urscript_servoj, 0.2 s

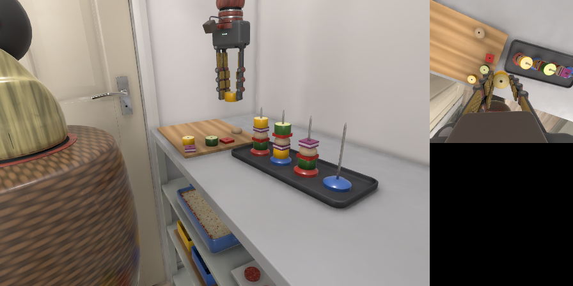R joints 8 5 27 104 1 44 -12, 525 -69 183, 1 1 -100, 5 -100 0, 37. Torso joints 266. Camera -20 -510 279, 69 65 -33, 68 -74 -3
servoj([0.1465, 0.0903, 0.4659, 1.8105, 0.0115, 0.7609, -0.2051])
rq_move(183)
set_torso([0.266])

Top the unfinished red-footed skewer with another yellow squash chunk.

servoj([0.2604, 0.1058, 0.4523, 1.7803, -0.0014, 0.7899, -0.2226])
rq_move(193)
